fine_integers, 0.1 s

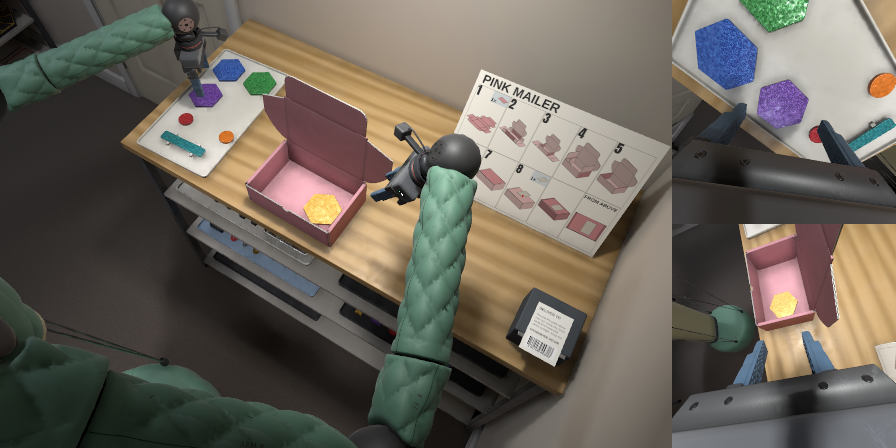R 741 -410 228, -3 57 -82, 100 -2 -6, 50. L 872 241 77, 0 0 -100, -83 -55 0, 100. Base. Camera 216 -646 1095, 40 28 -87, 54 -84 -2
74105,-41008,22819,-18890,-18216,-5395,4964,87185,24129,7747,-27662,14876,25,9984,0,0,0

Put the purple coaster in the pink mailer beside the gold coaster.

74085,-41058,22819,-18886,-18211,-5398,4964,87319,24451,7203,-27732,14746,57,9984,8,-5,-2
